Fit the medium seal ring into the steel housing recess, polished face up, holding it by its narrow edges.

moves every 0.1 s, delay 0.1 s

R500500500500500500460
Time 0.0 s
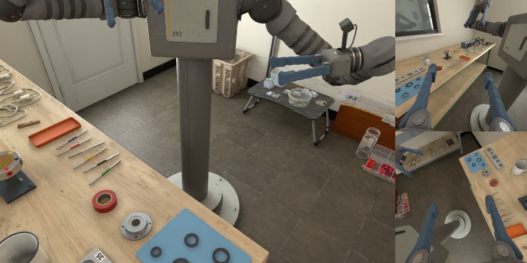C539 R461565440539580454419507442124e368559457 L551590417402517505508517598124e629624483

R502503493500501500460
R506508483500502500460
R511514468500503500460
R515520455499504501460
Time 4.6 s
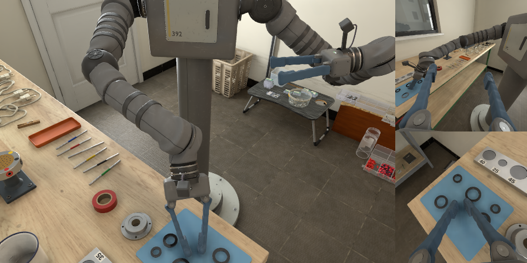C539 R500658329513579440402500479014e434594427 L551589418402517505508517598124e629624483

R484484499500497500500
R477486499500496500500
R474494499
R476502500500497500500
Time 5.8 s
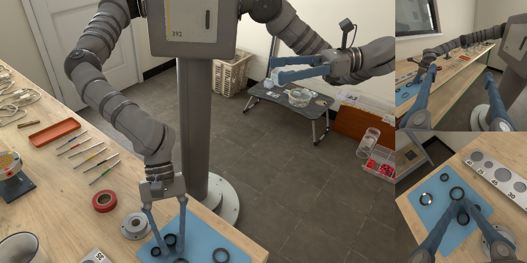C539 R488658328517579441404500473014e421594428 L551589417402517505508517598124e629624483

R498501507500504500500
R497501510500508500500
R495501510500513500500
R495502511501518500500e506492497
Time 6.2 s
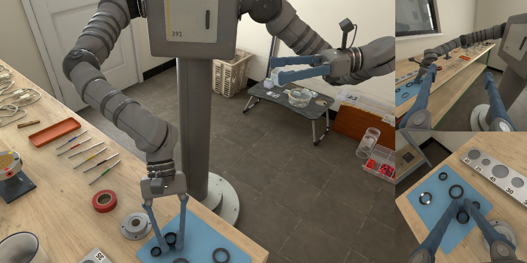C539 R487658331513578439402500479014e420594429 L551589417402517505508517598124e629624483

R496501512501521500500e512485495
R497501514501523500500e516481493
R499501517500523500500e519480493
R501501521500523500500e522479494
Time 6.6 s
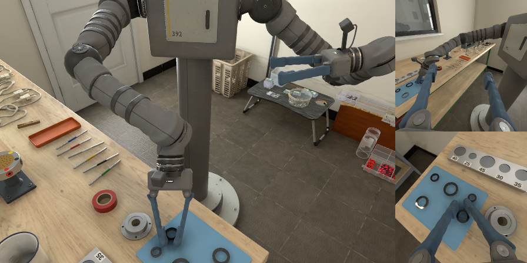C539 R486658335498579438400500503014e423590427 L551590417402517505508517598124e629624483

R505501525500521500500e524479494
R509502527501516500500e521479495
R512502528e515480497
R513502524502502500500e509480498
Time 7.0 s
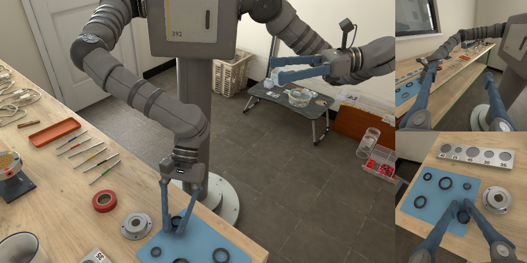C539 R487658343484578439403501526014e430583425 L551589418402517505508517598124e629624482

R512502521501497500500e504482498
R511502517501495500500e500487499
R508502513502495500530
R506501509502496500500
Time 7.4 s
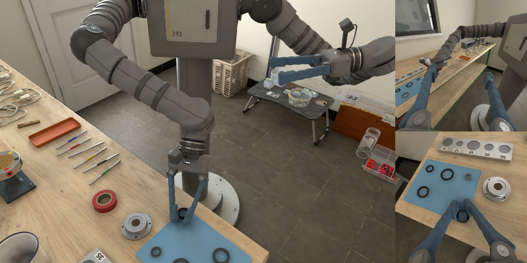C539 R491658349485578439403500523014e432576425 L551589417402517505508517598124e629624483

R504500505
hold
hold
hold
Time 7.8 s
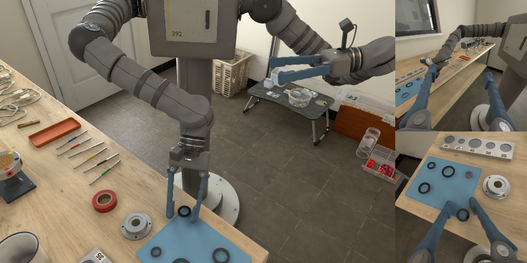C539 R492658351487578439402500521044e431575425 L551589417402517505508517598124e629624483

hold
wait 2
R503500503500492500500
R504499506500484500500
R503499509500478500500
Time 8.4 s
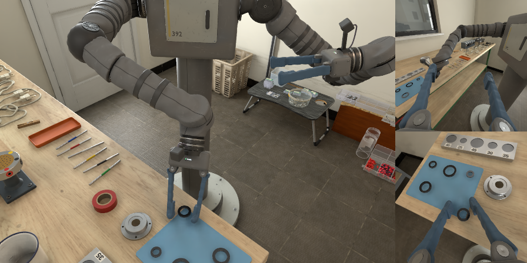C539 R492658351488579439402500519044e430575425 L551590417402517505508517598124e629624483

R503499510500477500500
R502499508501478500500
R503499507501481499500
R502502504
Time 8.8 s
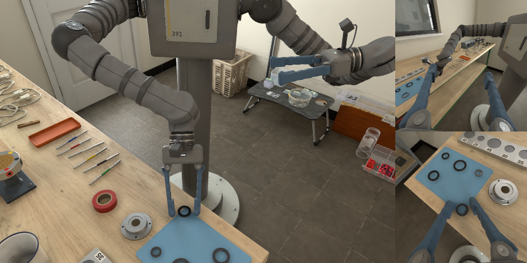C539 R493657355505579438400499491044e420574426 L551589417402517505508517598124e629624483

R501505502500494500500
R500505501500498500500
hold
hold
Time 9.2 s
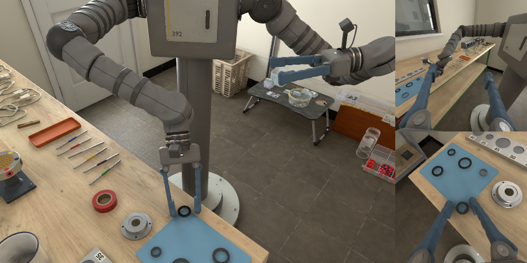C539 R494658355511579439402500483045e416575427 L551589417402517505508517598124e629624483

R499502500500500500493
hold
hold
hold
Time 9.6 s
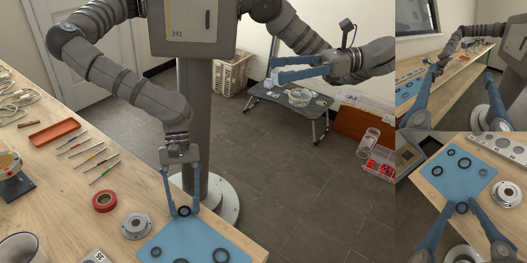C539 R493658355511579439402500483038e416575427 L551589418402517505508517598124e629624483

R500501500500500500497
hold
R500501500500500500493
hold
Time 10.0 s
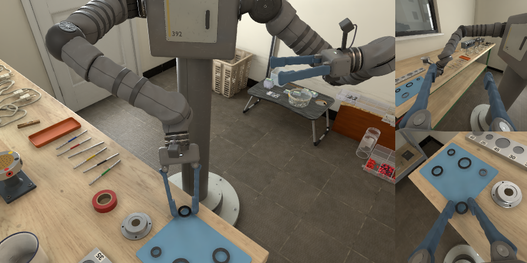C539 R493658355511578439402500482035e416575427 L551589417402517505508517598124e629624483

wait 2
R498493499502501500500
R493485497504501501500
R481477493507500501500
R469477489511500502500
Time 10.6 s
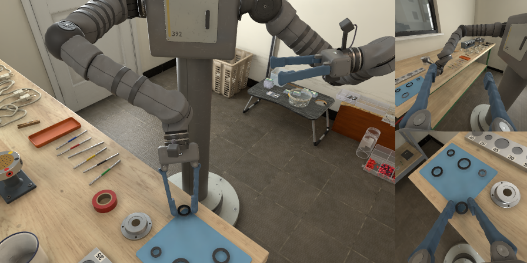C539 R492657355510580440401500483034e415574427 L551590417402517505508517598124e629624483

R456481485514500502500
R448487483515500502500
R448494483514500502500
R453500485513500502500
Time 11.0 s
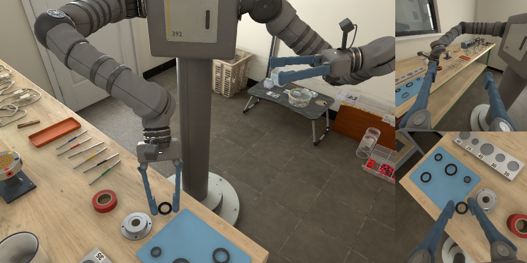C539 R479650351508588453401500483034e409568429 L551589417402517505508517598124e629624483

R464505488510500502500
R475509492507500502500
R486507496504500501500
R494504498
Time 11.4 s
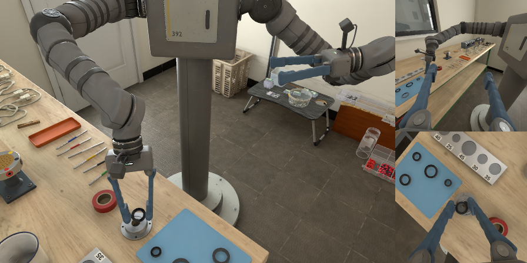C539 R465651346507593465401500483034e407569429 L551589417402517505508517598124e629624483

hold
hold
hold
R500503500
R501506499
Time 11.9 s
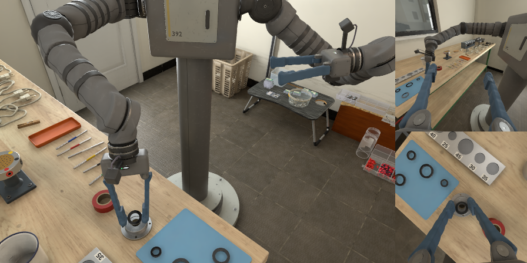C539 R464652345506594466401500483034e408569429 L551590417402517505508517598124e629624483

R501508499
R500506499
R500504498
R500502497
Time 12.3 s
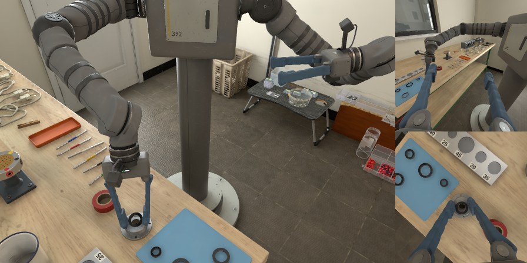C539 R464654345506594466401500483034e408571429 L551589417402517505508517598124e629624483

R501501497
hold
hold
hold
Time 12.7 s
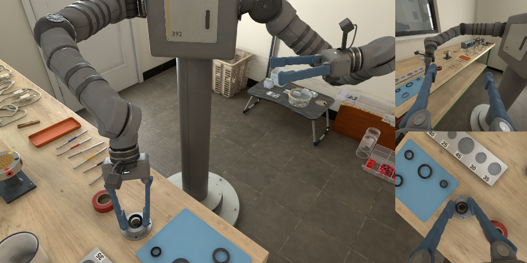C539 R464654344506594466401500483034e409571429 L551589417402517505508517598124e629624483

R500501500500500500510
R500501500500500500509
hold
hold
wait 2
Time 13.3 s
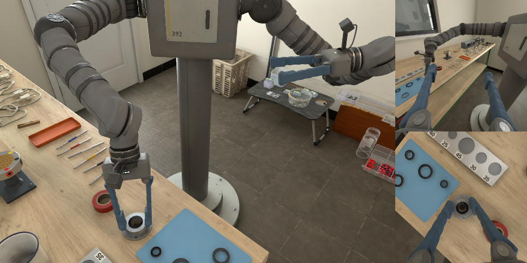C539 R464654344506594466401500483043e409571429 L551589418402517505508517598124e629624483

R499496500499500500528
R499485502497500499500
R498470507493500499500
R497455514489500498500
R497452520488500498500
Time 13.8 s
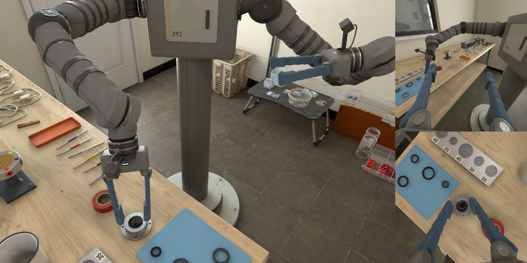C539 R464648346506592461401500483052e406568430 L551590417402517505508517598124e629624483

R497455523489500498500e466470519
R497468519492500498500e475478516
R498482512
hold
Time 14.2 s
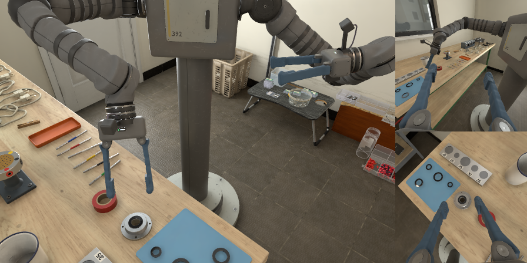C539 R463634352508586450401500483071e394558436 L551589417402517505508517598124e629624483

hold
R500500500500500500500
hold
hold
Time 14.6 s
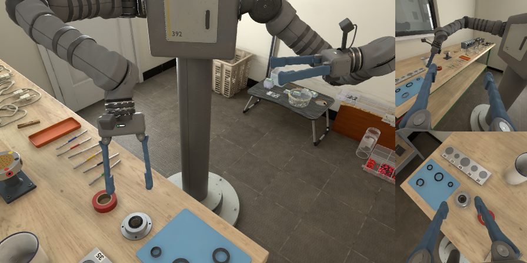C539 R462633354509586449401500483071e393557437 L551589417402517505508517598124e629624483

hold
hold
hold
hold
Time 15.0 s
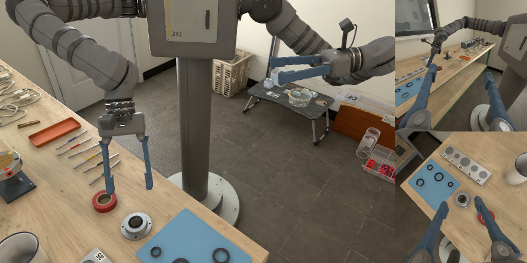C539 R462633354509586449401500483071e393557437 L551589417402517505508517598124e629624483

done
